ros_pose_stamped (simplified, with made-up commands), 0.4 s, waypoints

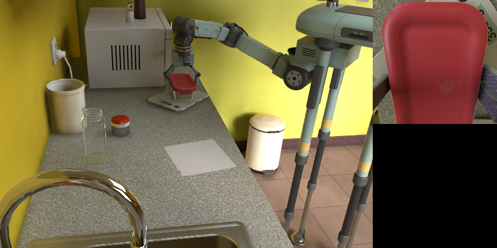R 576 380 63, 1 -1 -100, 66 75 0, 111. Camera -315 1574 647, 52 -72 -46, -80 -60 4
pose: {position: {x: 0.5765, y: 0.3803, z: 0.0628}, orientation: {x: 0.355, y: 0.935, z: -0.001, w: 0.003}}
gripper: {position: 0.1105}

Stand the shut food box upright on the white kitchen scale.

pose: {position: {x: 0.5753, y: 0.3794, z: 0.0883}, orientation: {x: 0.356, y: 0.935, z: -0.002, w: 0.003}}
gripper: {position: 0.1200}
